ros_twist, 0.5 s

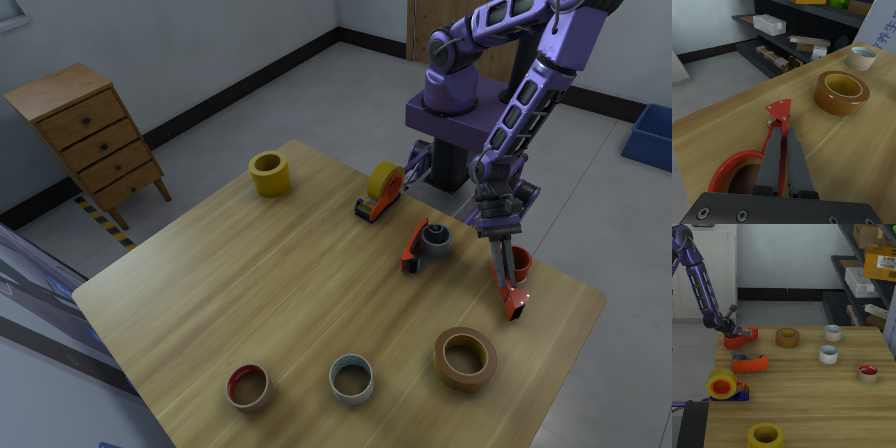R 386 379 53, 56 58 -60, 72 -70 0, 8. Camera 916 480 780, -44 -51 -74, -67 73 -11

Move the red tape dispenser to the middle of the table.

twist: {linear: {x: 0.063, y: -0.074, z: 0.142}, angular: {x: 0.00, y: 0.00, z: -0.20}}
gripper: {position: 0.000}
